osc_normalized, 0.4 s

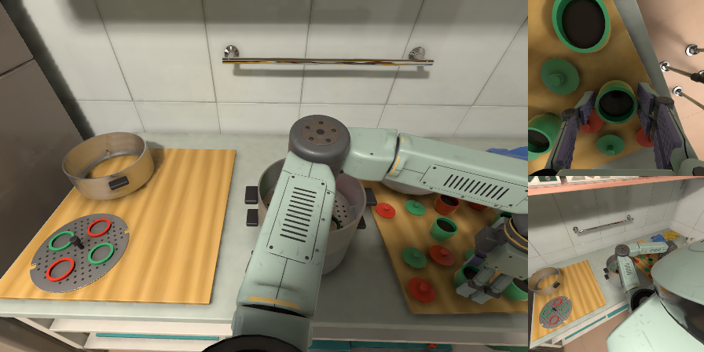R 417 -468 45, 0 0 -100, -81 59 0, 59. Base. Camera 238 -10 559, 72 -9 -69, -12 -99 0

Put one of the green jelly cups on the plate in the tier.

[0.000, 0.002, -0.006, 0.000, 0.000, 0.000, 0.28, 0.000, 0.000, 0.000]
